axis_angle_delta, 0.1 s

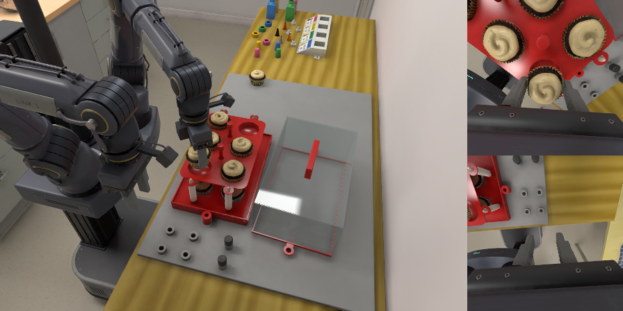R 381 -327 263, 0 1 -100, 0 -100 -1, 36. L 420 -104 168, 0 0 -100, 61 -79 0, 59. Base. Camera 665 -670 800, -18 67 -72, 97 26 0

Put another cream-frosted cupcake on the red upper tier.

left position: 0.0 0.0 -0.3; gripper: 5.8
base: 0.0 0.0 0.0
